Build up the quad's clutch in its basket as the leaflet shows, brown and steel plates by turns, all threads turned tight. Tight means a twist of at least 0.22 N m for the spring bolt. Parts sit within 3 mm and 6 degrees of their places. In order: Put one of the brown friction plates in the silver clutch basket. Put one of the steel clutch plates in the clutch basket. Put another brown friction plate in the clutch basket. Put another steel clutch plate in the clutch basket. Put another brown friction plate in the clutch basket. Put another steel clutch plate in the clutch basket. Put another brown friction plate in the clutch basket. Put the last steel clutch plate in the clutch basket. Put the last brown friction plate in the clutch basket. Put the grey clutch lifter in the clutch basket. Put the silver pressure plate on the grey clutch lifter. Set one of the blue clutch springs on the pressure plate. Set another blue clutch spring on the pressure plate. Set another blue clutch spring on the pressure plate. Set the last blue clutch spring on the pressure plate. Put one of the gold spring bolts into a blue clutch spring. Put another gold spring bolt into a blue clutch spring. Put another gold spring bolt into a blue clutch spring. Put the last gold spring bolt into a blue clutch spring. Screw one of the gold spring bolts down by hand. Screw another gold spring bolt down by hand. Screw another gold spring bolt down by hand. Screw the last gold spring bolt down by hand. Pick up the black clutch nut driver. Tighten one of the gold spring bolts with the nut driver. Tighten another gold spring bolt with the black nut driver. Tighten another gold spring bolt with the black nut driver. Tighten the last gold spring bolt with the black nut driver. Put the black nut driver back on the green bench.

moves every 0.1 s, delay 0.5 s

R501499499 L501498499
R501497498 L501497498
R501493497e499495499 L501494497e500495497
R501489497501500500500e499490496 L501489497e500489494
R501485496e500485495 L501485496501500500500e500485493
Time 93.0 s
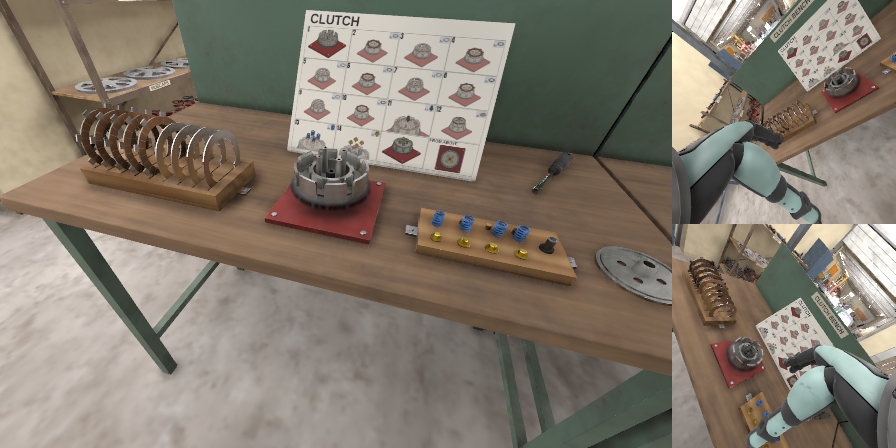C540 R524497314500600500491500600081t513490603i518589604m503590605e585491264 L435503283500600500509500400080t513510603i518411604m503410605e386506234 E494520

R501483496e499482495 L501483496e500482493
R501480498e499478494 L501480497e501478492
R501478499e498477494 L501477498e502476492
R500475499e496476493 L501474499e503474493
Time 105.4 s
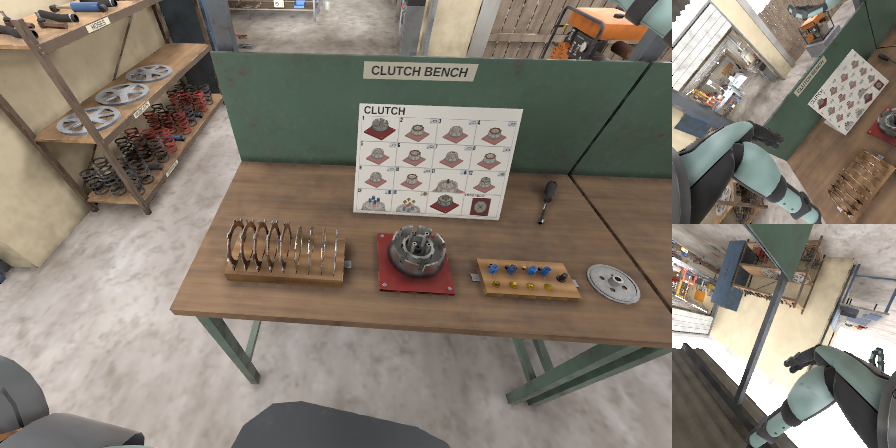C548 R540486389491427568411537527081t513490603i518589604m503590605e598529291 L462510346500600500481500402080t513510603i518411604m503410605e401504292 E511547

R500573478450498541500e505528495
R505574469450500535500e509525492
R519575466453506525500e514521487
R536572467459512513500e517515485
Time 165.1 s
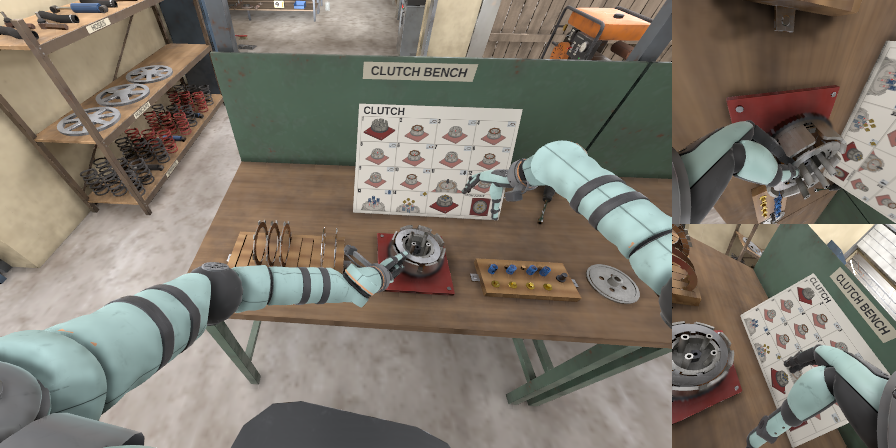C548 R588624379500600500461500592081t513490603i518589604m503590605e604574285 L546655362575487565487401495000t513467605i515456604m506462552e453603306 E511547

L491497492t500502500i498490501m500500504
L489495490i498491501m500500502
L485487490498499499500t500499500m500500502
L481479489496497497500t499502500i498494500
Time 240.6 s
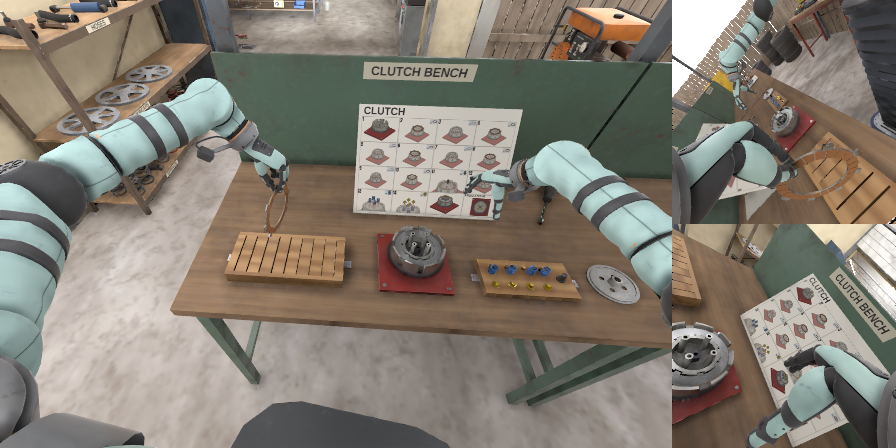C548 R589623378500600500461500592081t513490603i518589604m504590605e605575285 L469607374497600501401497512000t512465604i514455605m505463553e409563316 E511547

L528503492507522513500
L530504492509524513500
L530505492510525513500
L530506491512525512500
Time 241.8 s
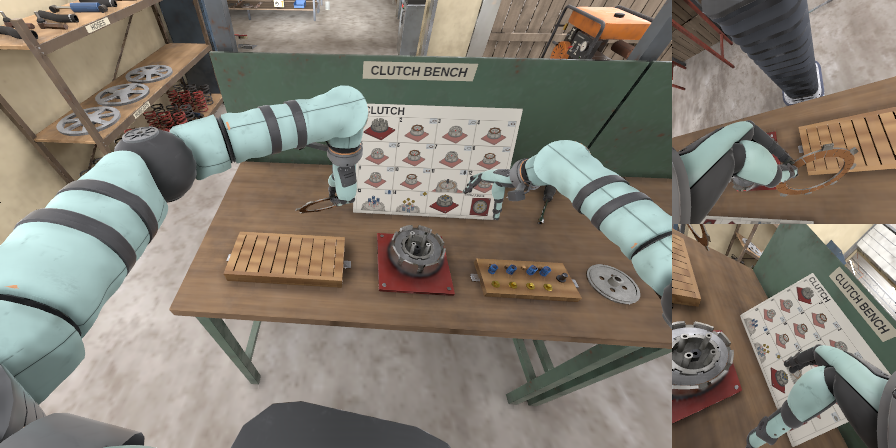C548 R589623378499600500461500592081t513490603i518589604m504590605e605575284 L501610368473579554463439570000t512465604i514455605m505463553e444558325 E511547

L525516493516525498500
L525518494517525497500
L524519494516525496500
L523519495515524494500
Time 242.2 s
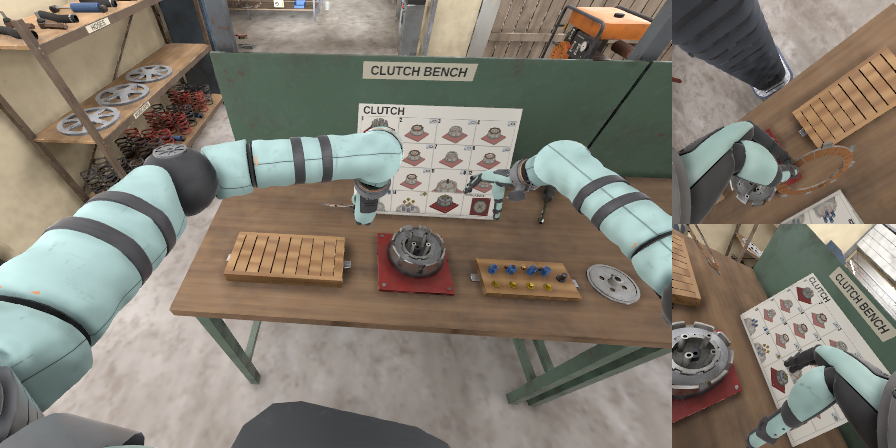C548 R589623378499600500461500592081t513490603i518589604m504590605e605575284 L514616366494561579494421561000t513465604i514455605m505462552e449563325 E511547

L521519496513523493500
L519518496511521493500
L516516497510518493500
L514515498509516493500
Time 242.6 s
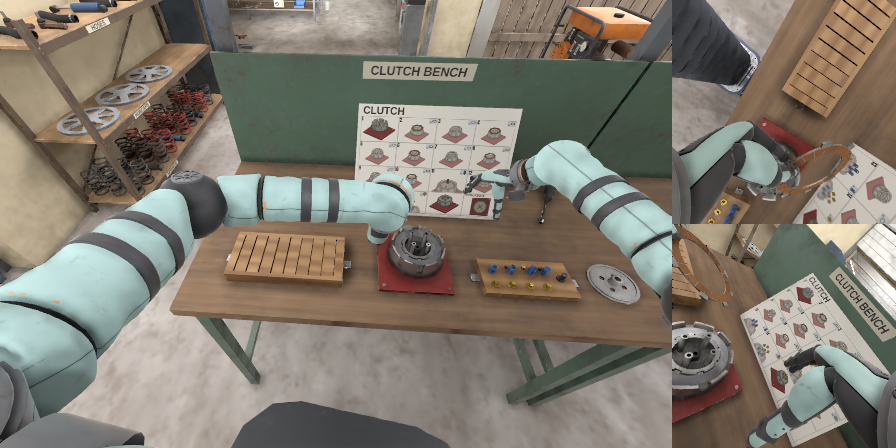C548 R589623378499600500461500592081t513490603i518589604m504590605e605575284 L528624363528540587511408538000t513466604i514455605m505462552e451572323 E511547

L513515498507514493500
L509515498505511495500
L505516499504508496500
L502517500
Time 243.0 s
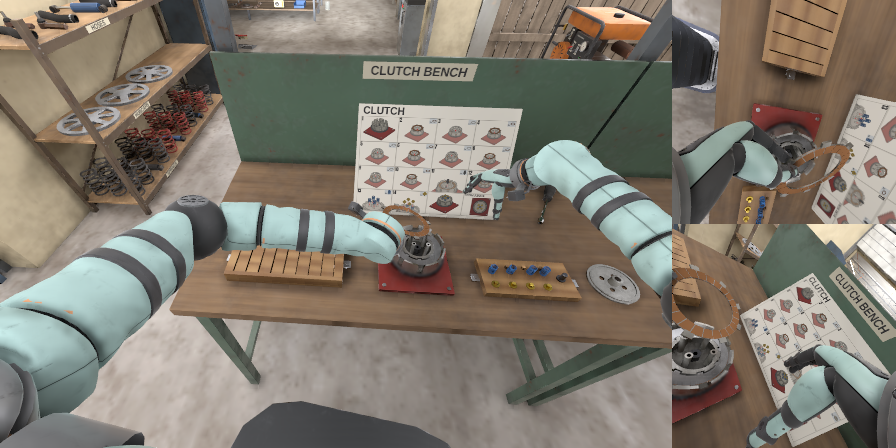C548 R589623378499600500461500592081t513490603i518589604m504590605e605575284 L539632362559520579511402516000t513466604i514455605m505462552e449581320 E511547

L500517499
L498511499
L498505499
hold
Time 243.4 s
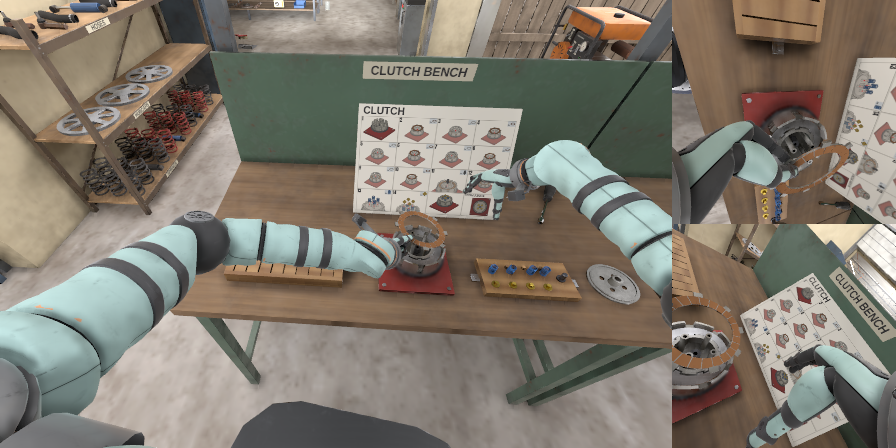C548 R589623378499600500461500592081t513490603i518589604m504590605e605575284 L545639360574507567505400504000t513466604i514455605m505462552e449586317 E511547

L499499499
hold
hold
hold
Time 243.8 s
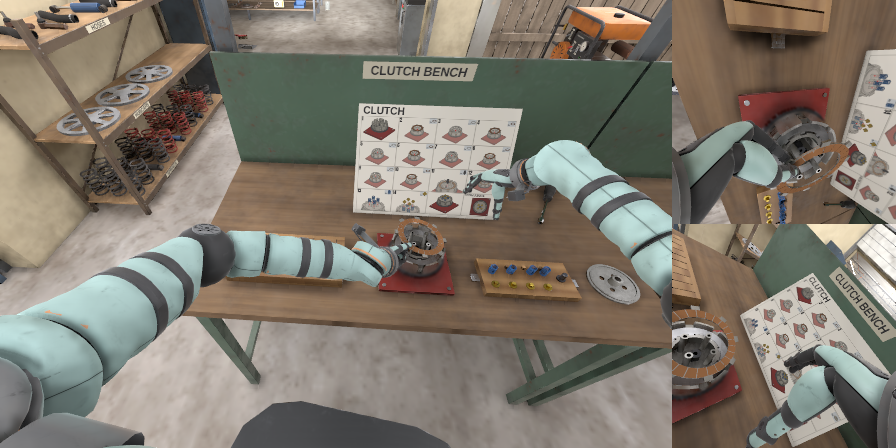C548 R589623378499600500461500592081t513490603i518589604m504590605e604575284 L546645360575505565504400503000t513466604i514455605m505462552e451591315 E511547

hold
hold
L497498500
hold
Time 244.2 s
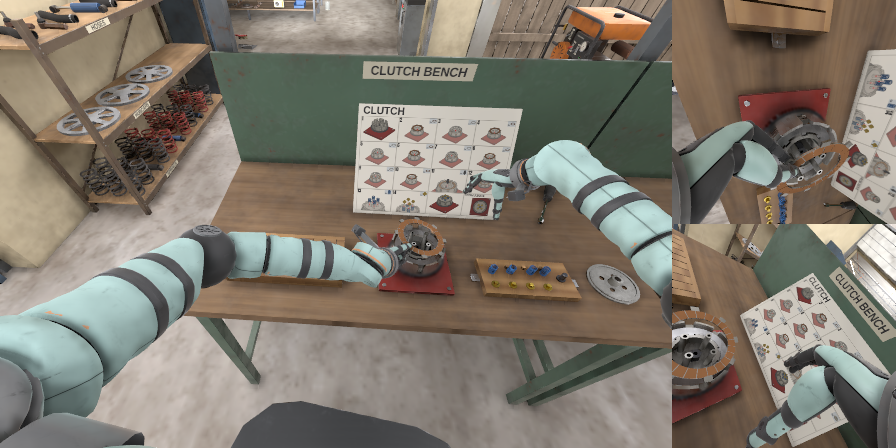C548 R589623378499600500461500592081t513490603i518589604m504590605e605575285 L546646360575505565504400503000t513466604i514455605m505462552e451591314 E511547

hold
hold
hold
hold
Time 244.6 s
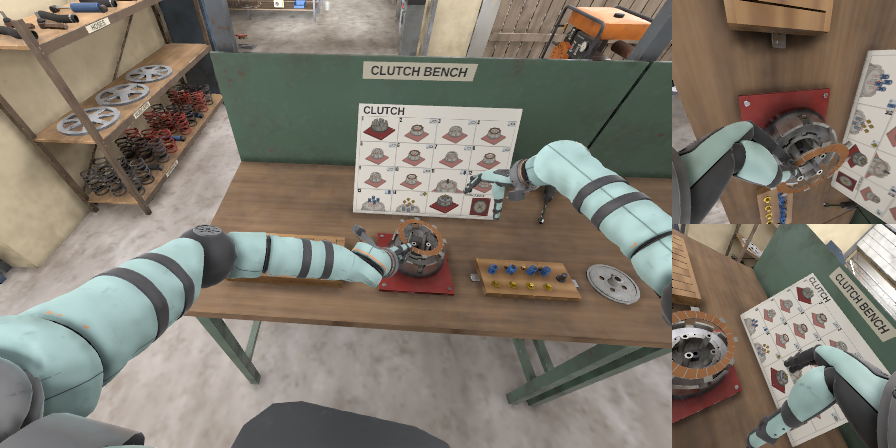C548 R589623378499600500461500592081t513490603i518589604m504590605e605575285 L546646360575505566504400503000t513466604i514455605m505462552e451591314 E511547

hold
L500503499499501498500
L500507499498502497500
L499508499497501497500
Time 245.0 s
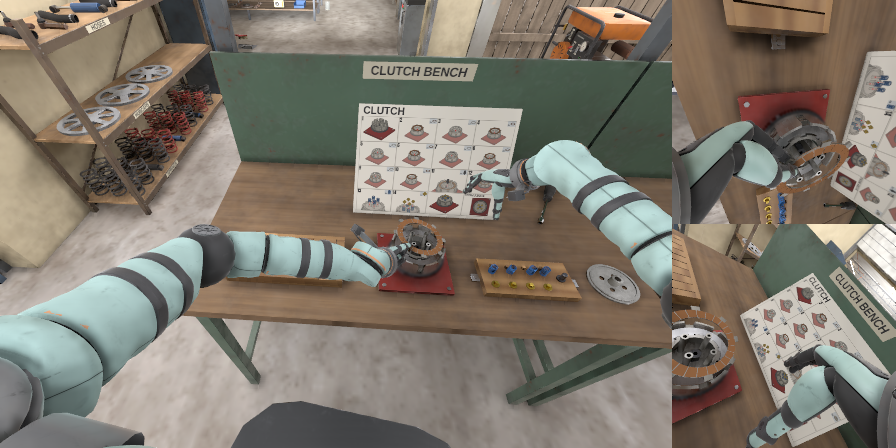C548 R589623378499600500461500592081t513490603i518589604m504590605e605575284 L545646361575505566504400503000t513466604i514455605m505462552e451591314 E511547

L499508498
L499508499499501499500
L499506499
L499505499
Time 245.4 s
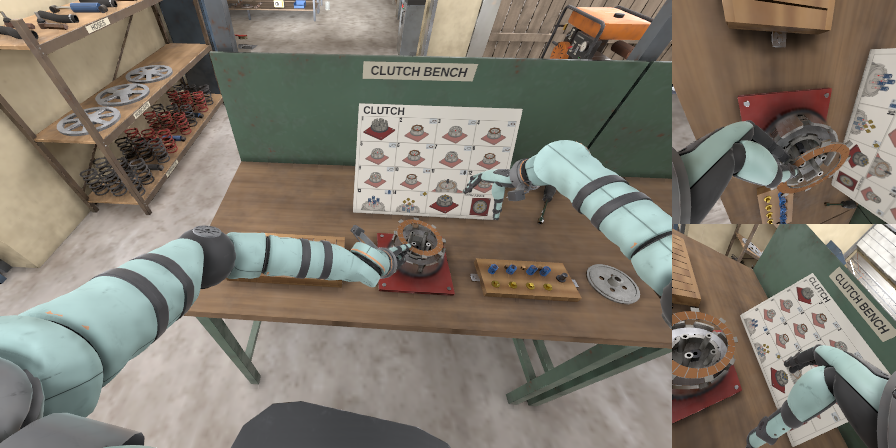C548 R589623378499600500461500592081t513490603i518589604m504590605e605575285 L546647361576505565502400504000t513466604i514455605m505462552e451591314 E511547

L499505499
hold
L499500498
hold
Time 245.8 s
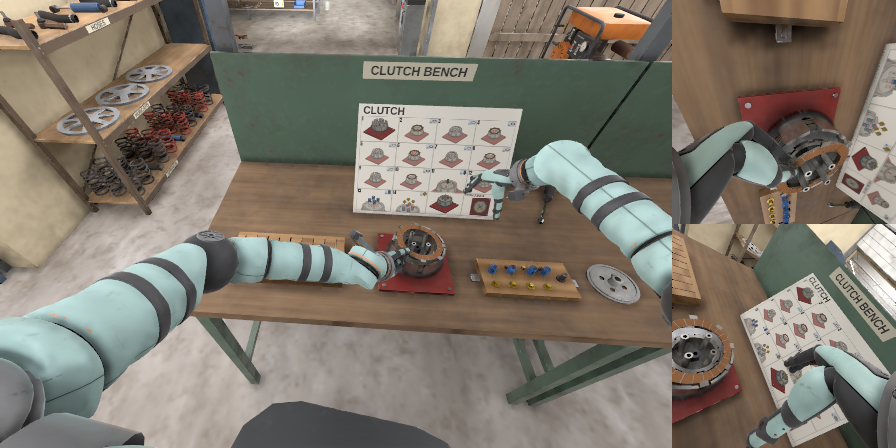C548 R589623378499600500461500592081t513490603i518589604m504590605e605575284 L546651361577505563500400507000t513466604i514455605m505462552e452593313 E511547

hold
Lt502492497i500507497
L500497498t501497499i500502499
L500496498t500501500i500499500
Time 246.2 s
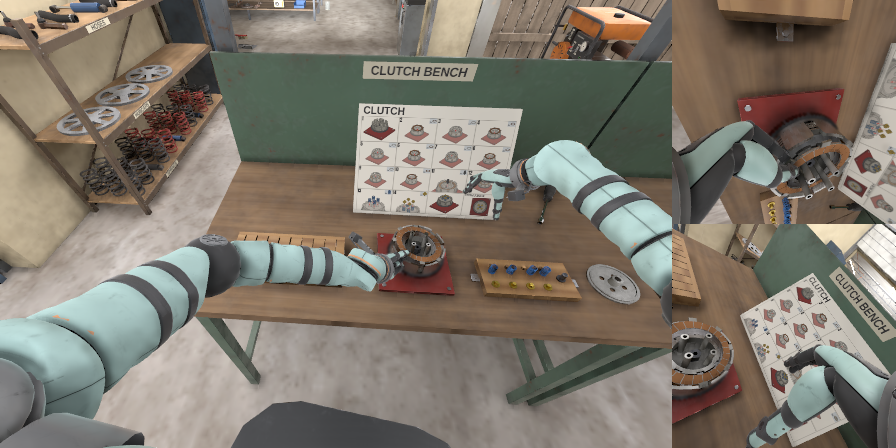C548 R589623378499600500461500592081t513490603i518589604m504590605e605575284 L546653361577505563500400507000t513466604i514455605m505462552e453594312 E511547

Lt500501500i500498500
L499497497t500502500i500498500
L498497496t500502500i500497500
L496497495t500504500i499495500m500500501
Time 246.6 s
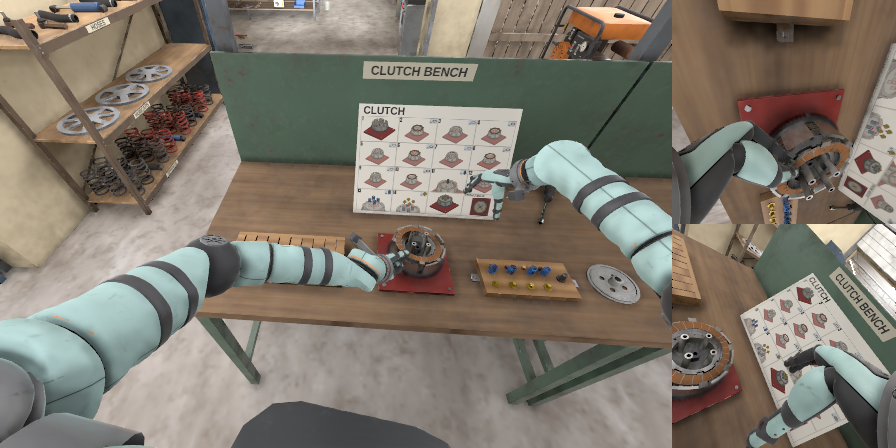C548 R589623378499600500461500592081t513490603i518589604m504590605e605575284 L546653361577505563500400507000t513467604i514456605m505462552e453594312 E511547

L493497493t500504500i499493501m500500502
L491497491i498492501m500501506
L490495490i498494501m500503506
L488484489498499499500i498495500m500501506
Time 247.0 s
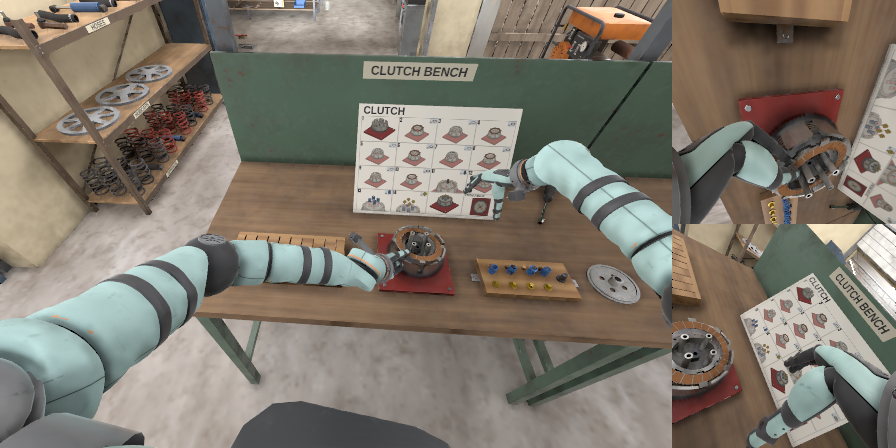C548 R589623378499600500461500592081t513490603i518589604m504590605e605575284 L546653360577505563500400507000t513469605i514454605m505462552e452594312 E511547

L488470490496498498500i499499500m500499503
L490459493492496496500i500502500m500499503
L493451496486495494500
L495449499481493492500
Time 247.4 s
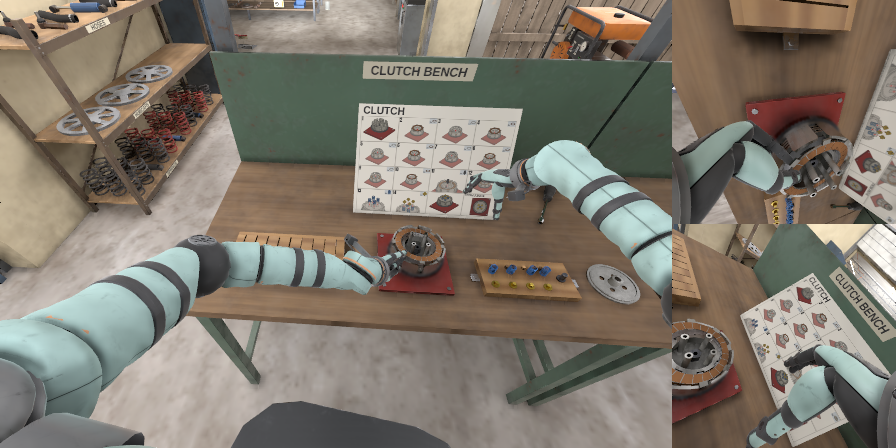C548 R589623378499600500461500592081t513490603i518589604m504590605e605575284 L543652358577505563500400507004t513473605i514449605m505463556e448594312 E511547

L497449501477491491500m500500501
L497454502475491490500i500501500
L496460502475491490500e492469508
L495465503475490490500
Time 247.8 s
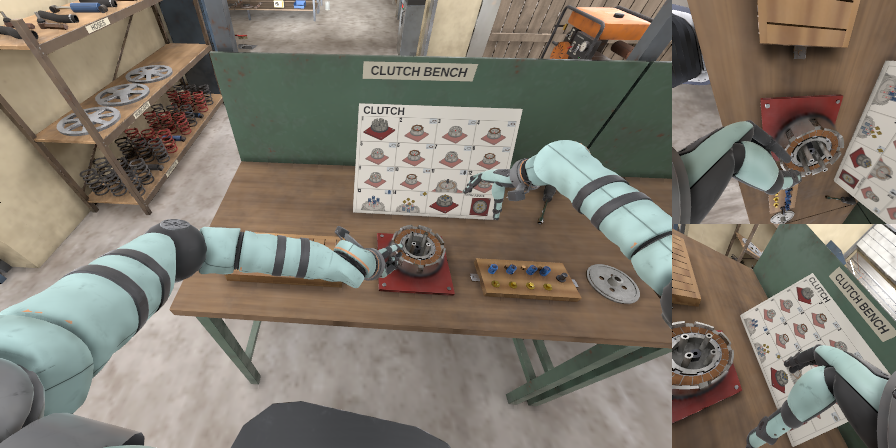C548 R589623378499600500461500592081t513490603i518589604m504590605e605575285 L538638354574508566495402517005t513473604i513446606m506463561e440589316 E511547

L494470503475490490500
L493473503474490489500
L493476504475491489500
L494479504475491490500
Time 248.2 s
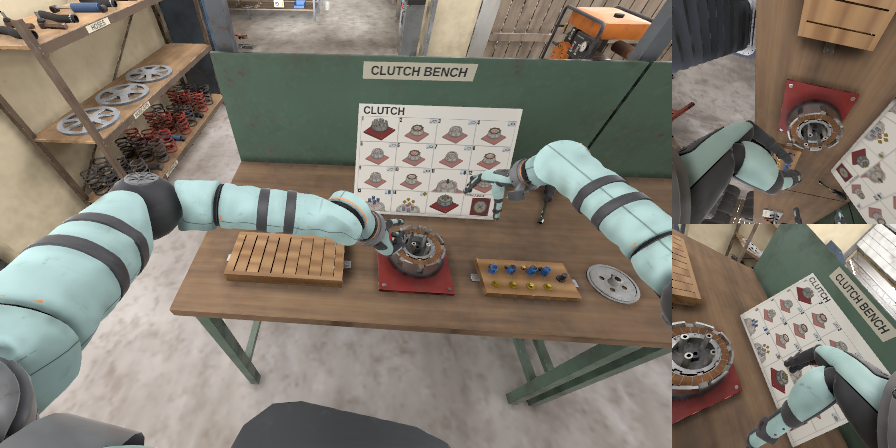C548 R589623378499600500461500592081t513490603i518589604m504590605e605575285 L536619355567522571478415548005t513473605i513448606m506464562e435572322 E511547

L493481503475490490500
L493483503475490490500
L492485504475491490500
L492486504475491489500
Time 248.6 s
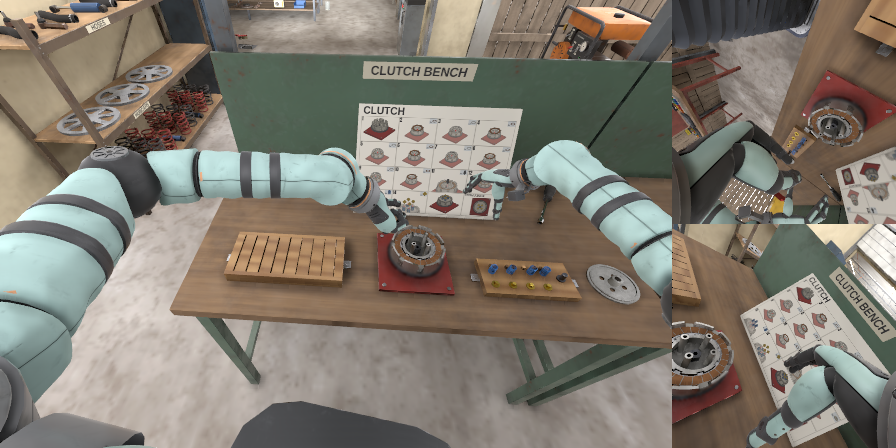C548 R589623378499600500461500592081t513490603i518589604m504590605e605575284 L534607357561540568457444571004t513473605i513448606m506463562e430563323 E511547

L492487504475490489500
L492489505475490490500
L491490505475490490500
L491491505475490490500
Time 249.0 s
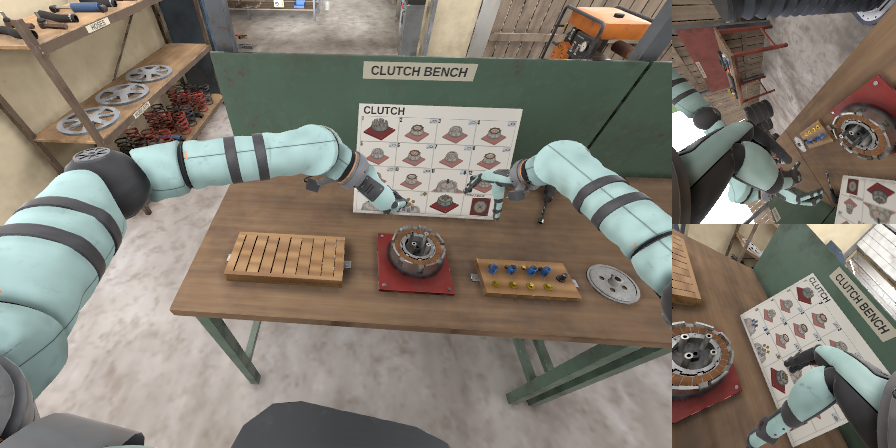C548 R589623378499600500461500592081t513490603i518589604m504590605e605575284 L531600358559556559440481578004t513473605i513448606m506463562e427563323 E511547

L491491505476491490500e498518494
L490492505476491490500e500525492
L490493506477490490500e500527491
L491495505480492491500e500520493
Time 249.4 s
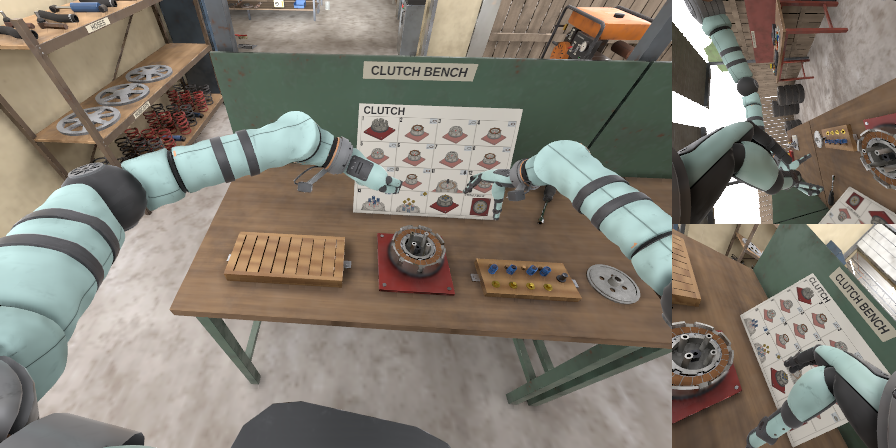C548 R589623378499600500461500592081t513490603i518589604m504590605e605575284 L528596361561567543429520568004t513473605i513448606m506463562e424568321 E511547

L493496503485494493500e501514495
L495497502492496497500e501508497
L498498500497499499500e502503499
hold
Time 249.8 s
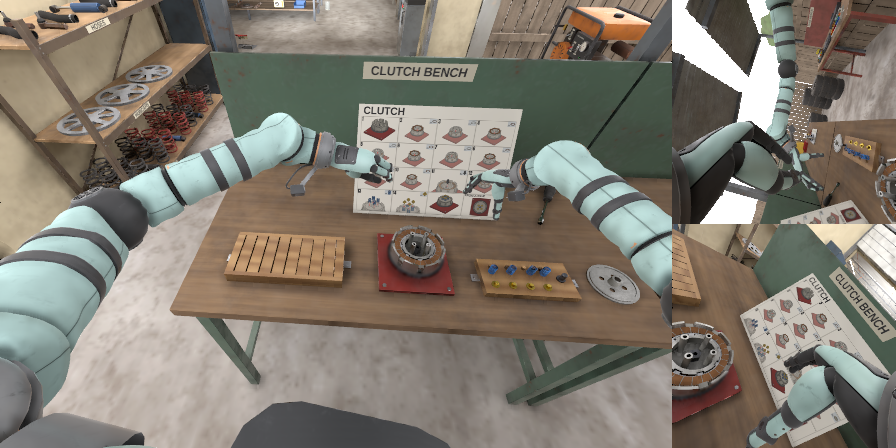C548 R589624378499600500461500592081t513490603i518589604m504590605e605575284 L524593363566571526426553542004t513473605i513448606m506463562e422575318 E511547

hold
hold
hold
L500499498
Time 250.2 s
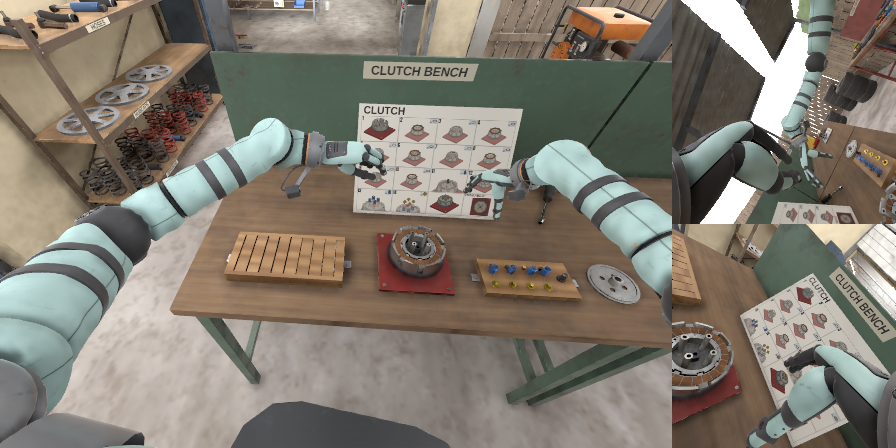C548 R589623378499600500461500592081t513490603i518589604m504590605e605574284 L521591365569570518428565525004t513473605i513448606m506463562e422581316 E511547

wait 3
R507495490500504499500
R515492481500508499500
R522491472500510500500e530493474 L501498498
R527491466500510501500
R529492463500510501500
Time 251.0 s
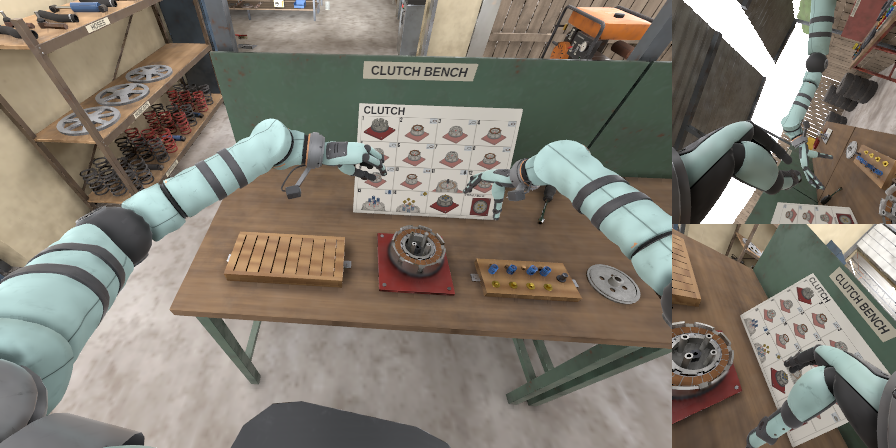C548 R589623378499600500461500592081t513490603i518589604m504590605e605575284 L521592364570569518429565525004t513473605i513448606m506463562e422582315 E511547

R530493463500510500500
R530495463499509500500
R530495463499508500500
R530495463500508500500
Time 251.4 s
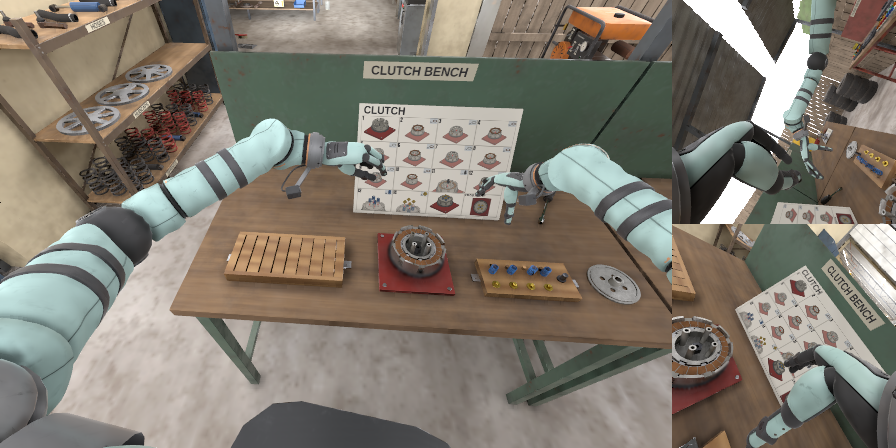C548 R595621371501600500471500596081t513490603i518589604m504590605e614573276 L522592364570569518429565525004t513473605i513448606m506463562e422582315 E511547

R529495464500508500500
R528495465499507500500
R527496467499506500500
R523497471500505500500
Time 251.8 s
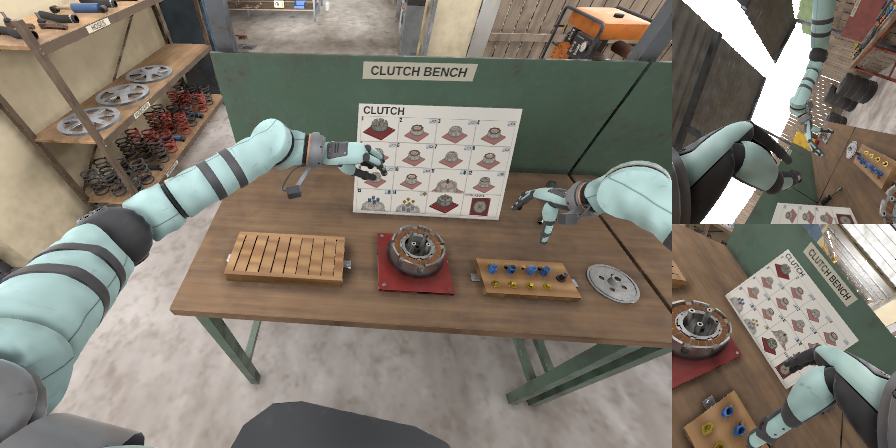C548 R608619355500600500485500599081t513490603i518589604m504590605e626569260 L522591365570569518429565525004t513473605i513448606m506463562e422582316 E511547

R520497474500504500500
R518497476499504500500
R516496480499503500500
R509497488500502500500
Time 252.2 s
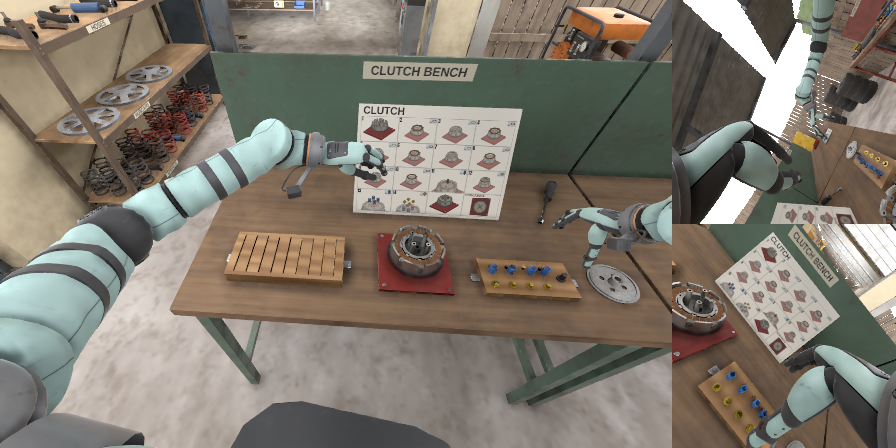C548 R622617340500600500497500600081t513490603i518589604m504590605e634563244 L522591365570569518429565525004t513473605i513448606m506463562e422582316 E511547

R502498495
hold
hold
hold
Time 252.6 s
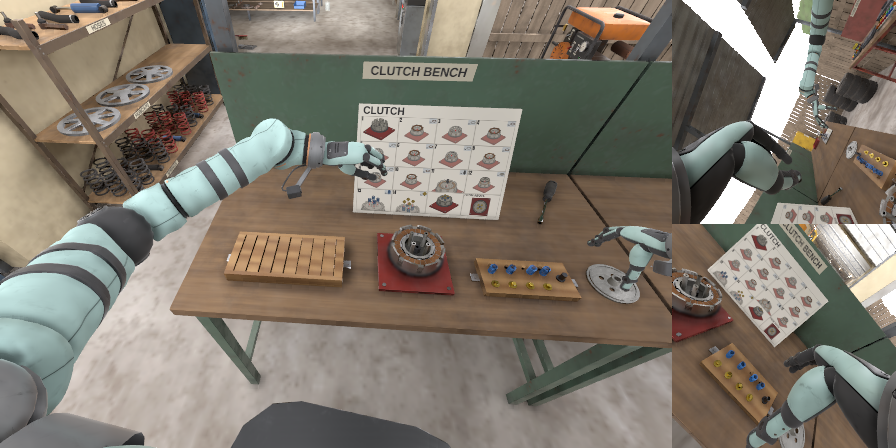C548 R632617328500600500505500600081t513490603i518589604m504590605e636556233 L522592365570569518429565525004t513473605i513448606m506463562e422582316 E511547

hold
R498498499
R497498499
hold
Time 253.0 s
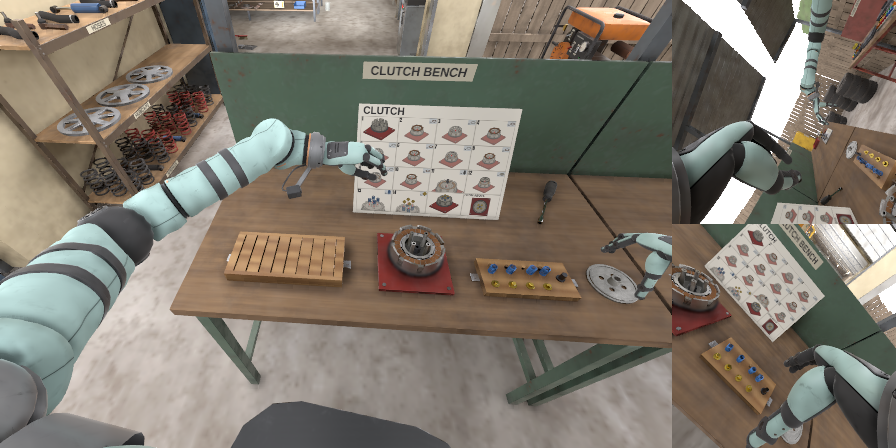C548 R634616325500600500506500600081t513490603i518589604m504590605e636554230 L522592365570570518429565525004t513473605i513448606m506463562e422582316 E511547

hold
hold
B504499500
B514495499
B528491498
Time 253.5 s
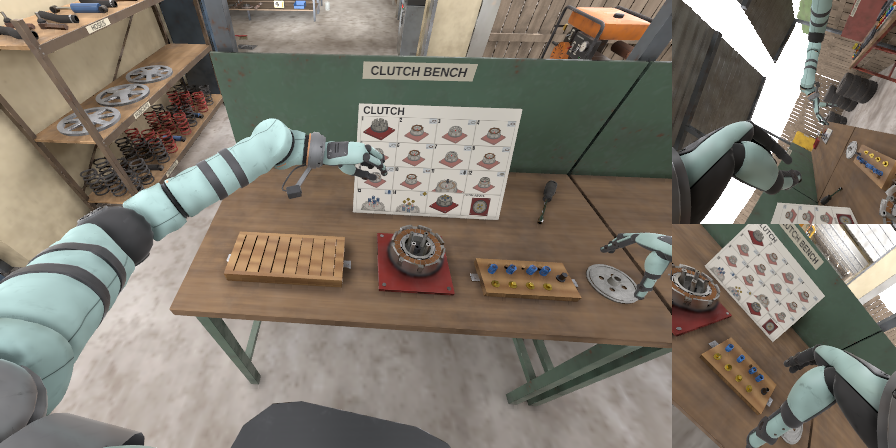C548 R634616325500600500506500600081t513490603i518589604m504590605e636554230 L522591365570570518429565525004t513473605i513448606m506463562e422582316 E511547

B540487498
B547484497
B549483497
B547485497
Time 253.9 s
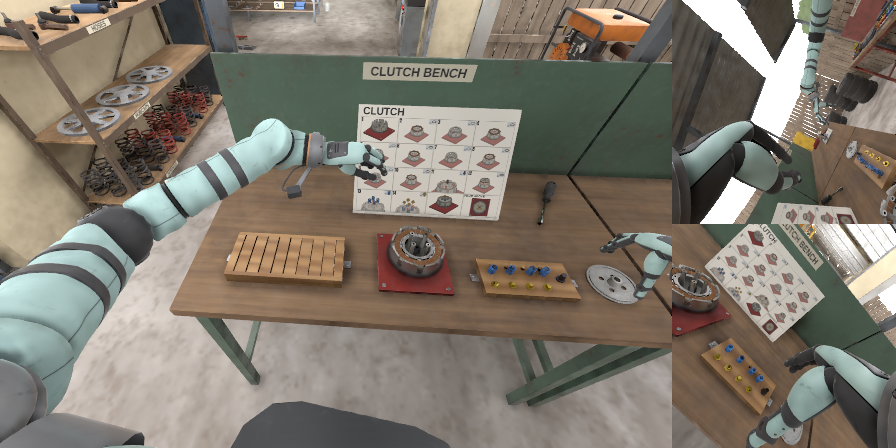C548 R634616325500600500506500600081t513490603i518589604m504590605e637554231 L522591365570569518429565526004t513473605i513448606m506463562e422582317 E511547

L497497495 B539488498
B527491499
B512496499
hold
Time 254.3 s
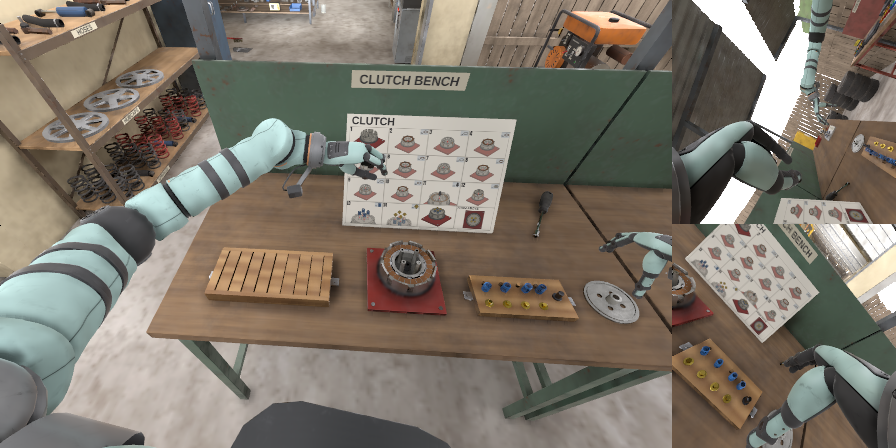C548 R634616326500600500506500600081t513490603i518589604m504590605e635554229 L522592366570569518429565525004t513473605i513448606m506463562e422582314 E511547

hold
hold
hold
hold
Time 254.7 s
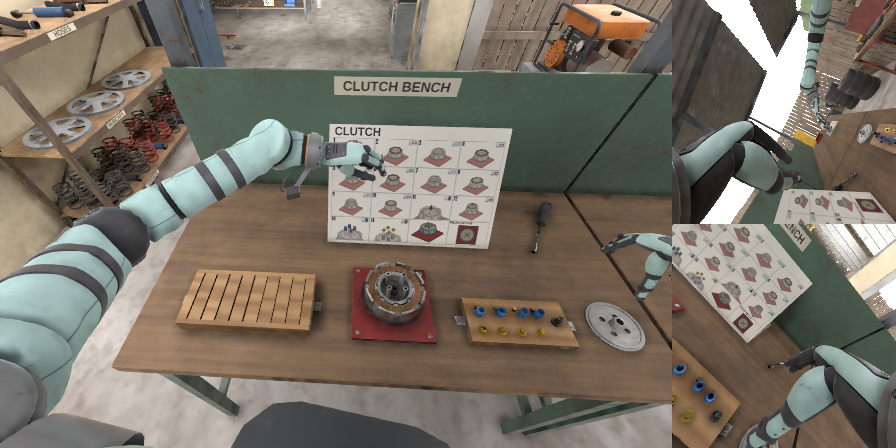C548 R633617323500600499506501600081t513490603i518589604m504590605e634553226 L520592363569570517428565525004t513473605i513448606m506463562e419582312 E511547

hold
hold
hold
R497496496
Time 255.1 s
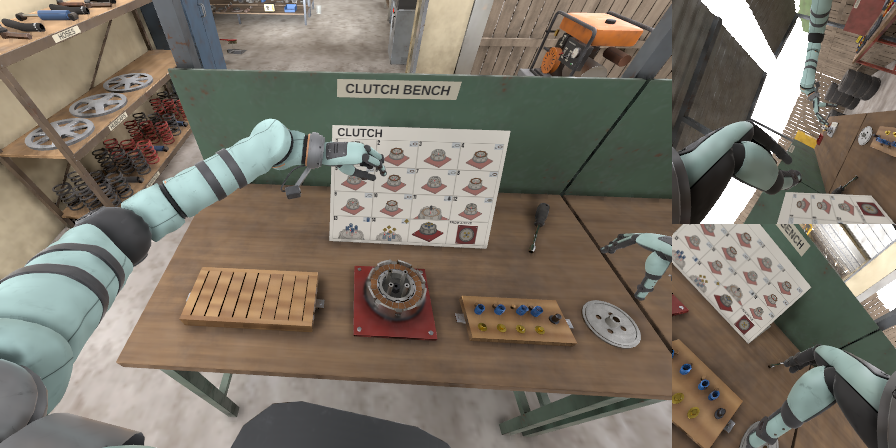C548 R634615325501600500506499600081t513490603i518589604m504590605e637553232 L522591365570569518429565526004t513473605i513448606m506463562e422582318 E511547

hold
R499501500 L499502500e505508499
R500508501e500511501 L500508501e508521497
R500514500e500518501 L500514501e508530496
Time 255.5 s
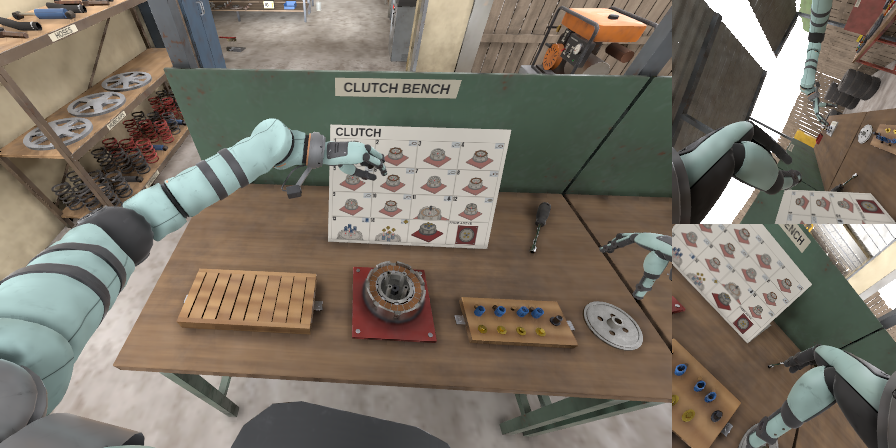C548 R634617325500600500506500600081t513490603i518589604m504590605e636554230 L521592365570570518428565525004t513473605i513448606m506463562e421582315 E511547

R499519499e500521501 L500519500e508535497
R498522499e500524502 L499523498e508537497
R498523499e500525502 L498524498e507535497
R498519499500500500500e501522502 L498520499e505529499
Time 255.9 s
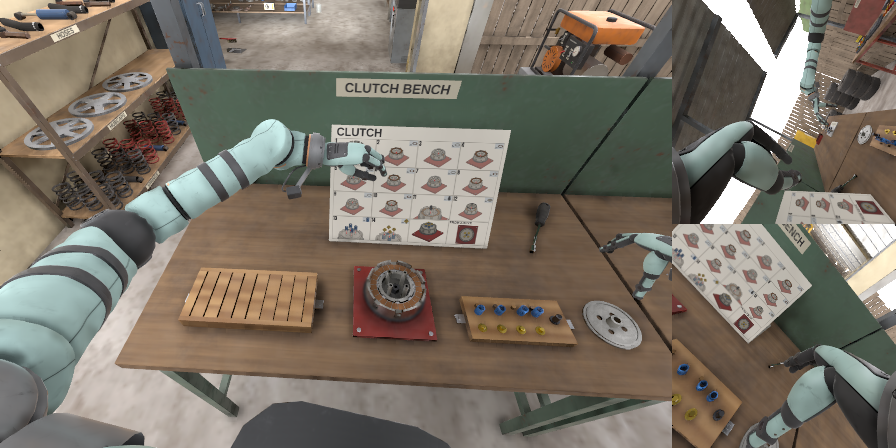C548 R634616325500600500506500600081t513490603i518589604m504590605e637554231 L522592365570569518429565526004t513473605i513448606m506463562e423583316 E511547

R499517499e501520502 L499518499e504526501
R499518499e501520502 L499518499e503526501
R499518499e501519502 L499518499e503526501
R499517499e501518502 L499518499e503525501
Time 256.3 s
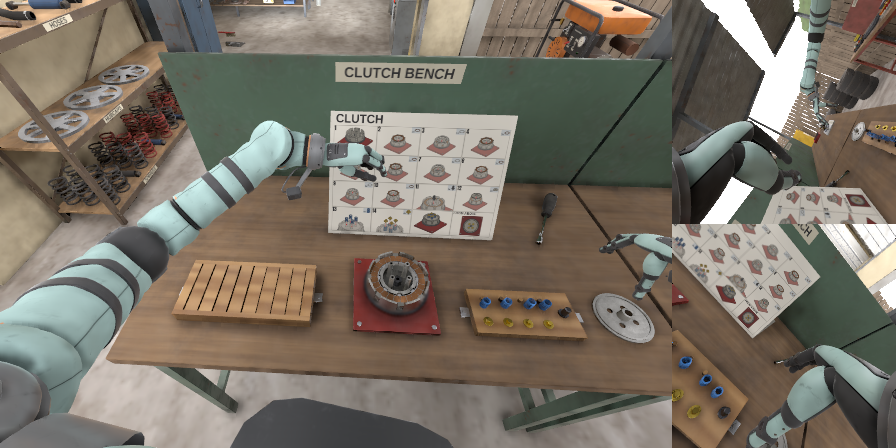C548 R634618324500600500506500600081t513490603i518589604m504590605e636553229 L521593363570570517429565525004t513473605i513448606m506463562e425589312 E511547

R499517499e501518502 L498517499e502524501
R498517499e501518502 L498517499e502524502
R498517499e501518502 L499517499499500500500e502524502
R499516499e501517502 L499516499e502524503
